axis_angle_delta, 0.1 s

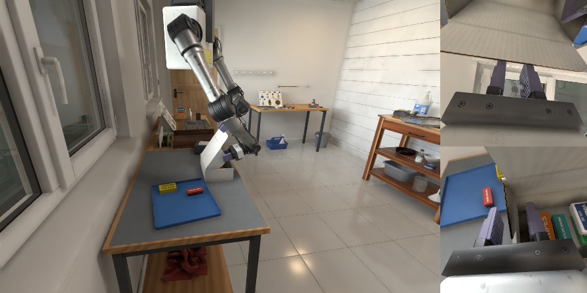R 224 -167 151, -87 -37 -33, -40 92 2, 38. L 191 -61 279, -60 -24 -76, 38 -93 0, 24. Base. Camera 404 -1204 605, -18 92 -35, 98 20 2

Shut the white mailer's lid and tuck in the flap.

right position: 0.6 0.3 0.3; rotation: 0.25 0.28 0.93 0.2; gripper: 7.3
left position: 0.0 0.0 0.0
base: 0.0 0.0 0.0
